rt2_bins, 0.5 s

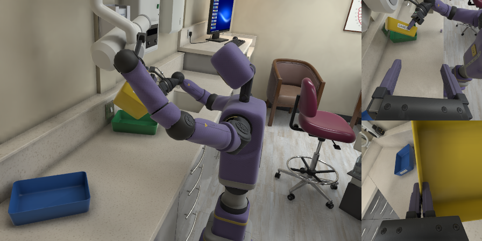R 471 -101 256, 57 73 -39, 54 -68 -50, 3. L 354 205 444, 12 -87 -47, -99 -6 -15, 68. Camera -19 1034 713, 25 -88 -41, -95 -31 8

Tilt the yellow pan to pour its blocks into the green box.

0 127 125 130 133 127 128 255 128 128 128 128 128 128 0
